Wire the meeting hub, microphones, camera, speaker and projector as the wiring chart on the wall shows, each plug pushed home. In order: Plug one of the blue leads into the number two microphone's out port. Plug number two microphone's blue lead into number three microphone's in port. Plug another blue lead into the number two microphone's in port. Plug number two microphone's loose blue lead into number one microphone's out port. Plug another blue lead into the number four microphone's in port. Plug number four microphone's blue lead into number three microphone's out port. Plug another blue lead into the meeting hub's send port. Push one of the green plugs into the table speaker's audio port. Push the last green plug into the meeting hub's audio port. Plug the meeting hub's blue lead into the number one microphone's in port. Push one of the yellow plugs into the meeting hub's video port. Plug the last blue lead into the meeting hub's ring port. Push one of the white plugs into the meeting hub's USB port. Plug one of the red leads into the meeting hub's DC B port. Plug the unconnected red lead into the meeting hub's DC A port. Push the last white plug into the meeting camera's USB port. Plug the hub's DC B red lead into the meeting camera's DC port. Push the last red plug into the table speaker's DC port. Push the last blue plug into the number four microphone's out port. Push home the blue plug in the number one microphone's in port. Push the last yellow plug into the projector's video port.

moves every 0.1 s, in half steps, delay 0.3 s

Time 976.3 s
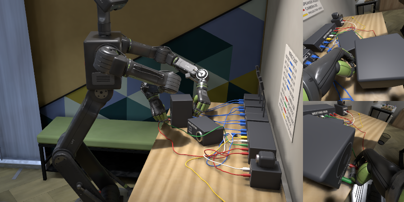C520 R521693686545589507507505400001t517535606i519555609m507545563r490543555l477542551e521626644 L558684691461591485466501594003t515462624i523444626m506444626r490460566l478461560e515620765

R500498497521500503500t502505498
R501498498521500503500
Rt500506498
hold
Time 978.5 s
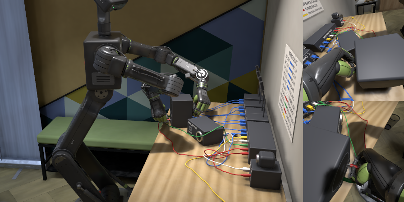C520 R522693687544585528503529404000t517537606i518557610m507545563r490543556l478541551e523625633 L558684691461591485466501594003t515462624i523444626m506444626r490460566l478461560e515620765

hold
hold
R503498497
hold
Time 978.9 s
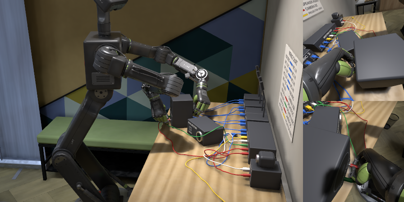C520 R522693687545585527501529404000t517538606i518558610m507545563r490543556l478541551e523626633 L558684691461591485466501594003t515462624i523444626m506444626r490460566l478461560e515620766

Li501500500
Li501500499
hold
R500500497500496500500
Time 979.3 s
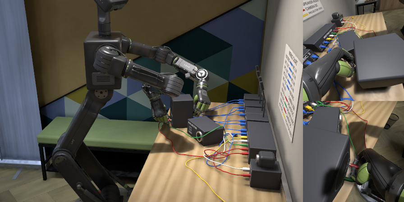C520 R522693687545585527501529404000t517538606i518558610m507545563r490543556l478541551e523625633 L558684691461591485466501594003t515462624i523444626m506444626r490460566l478461560e515619766

R501500496500490500500 Li501500500
R502498494500488500500
R501498496500488500500
R503498497
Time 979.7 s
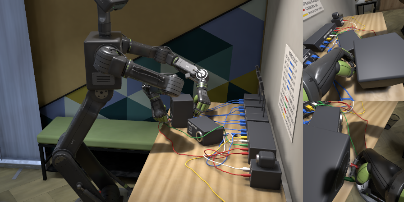C520 R522693686544585528503529404000t517539606i518558609m507545563r490543556l478541551e523625633 L558684691461591485466501594003t515462624i524444625m506444626r490460566l478461560e515619766

hold
Li500501500
hold
hold
